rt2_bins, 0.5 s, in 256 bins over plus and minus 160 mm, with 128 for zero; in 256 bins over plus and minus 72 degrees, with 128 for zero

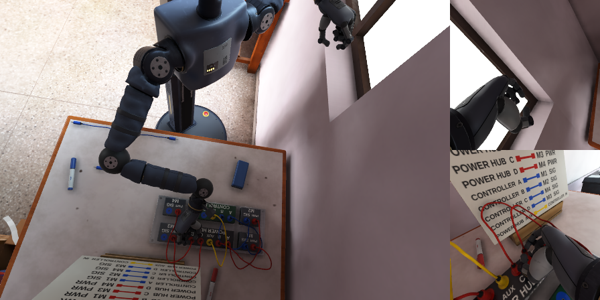R 573 -432 71, 68 -15 -72, -21 -98 0, 3, tips 18 34 107, 19 58 109, 7 45 62, -10 44 55, -22 42 50. L 387 212 537, 50 0 -87, -87 0 -50, 12, tips 17 -28 106, 17 -66 108, 6 -43 74, -10 -40 66, -21 -39 60. Base. Camera 552 -450 1044, -19 34 -92, 62 77 16

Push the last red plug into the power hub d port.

0 128 129 120 129 127 128 255 128 128 128 128 128 128 128 128 128 128 128 128 128 128 128 128 128 128 128 128 128 223 128 128 128 128 128 128 128 128 128 128 128 128 128 128 128 128 128 128
